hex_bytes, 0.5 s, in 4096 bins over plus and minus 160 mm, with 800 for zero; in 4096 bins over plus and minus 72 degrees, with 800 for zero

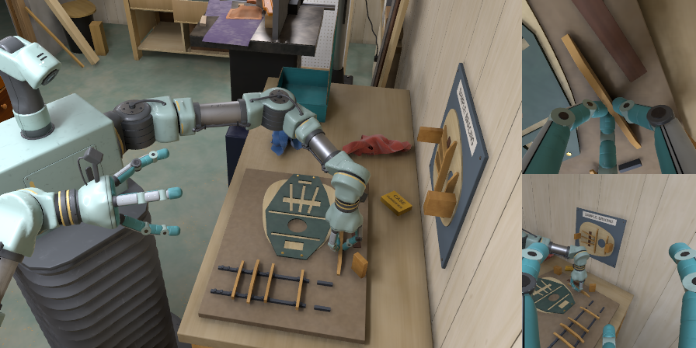R -161 572 622, 95 7 30, 26 33 -91, 142, tips 0 -82 147, 71 41 147, -71 41 147. L 213 992 869, 0 100 0, 98 0 -17, 5, tips 0 13 147, 6 -6 145, -7 -6 145. Base. Camera 1033, 0 65 76, 100 0 0

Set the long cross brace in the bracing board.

80080080080080080000080080080080080080080080080083E7BB7487F48027C0FFF8008008007DC7EA7F68247EB7EA800800800
